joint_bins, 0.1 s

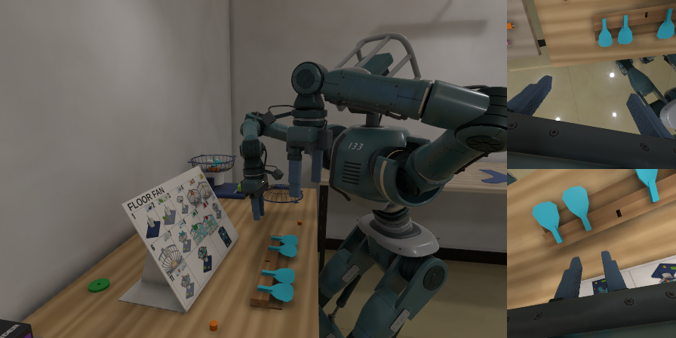R joints 108 21 -104 102 -69 77 111, 397 -22 143, -10 6 -99, 57 82 0, 30. L joints 150 56 -123 105 -56 101 -2, 379 291 330, 0 -1 -100, -71 -71 0, 110. Torso joints 299. Base. Camera 635 856 507, -24 -94 -23, -97 25 0

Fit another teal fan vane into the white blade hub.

123 111 130 111 129 129 122 69 128 128 128 128 128 128 128 255 128 128 128 128
